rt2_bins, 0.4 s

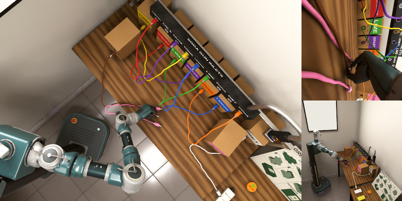R 384 -509 14, -3 -72 -69, 98 -14 11, 5, tips 14 32 124, 16 60 125, 6 44 74, -10 41 66, -21 40 59. Base. Camera 343 -493 1338, 8 2 -100, 33 -94 1

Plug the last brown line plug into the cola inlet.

0 128 128 133 128 130 128 255 128 126 128 128 130 129 128 128 126 128 128 126 129 129 126 128 128 128
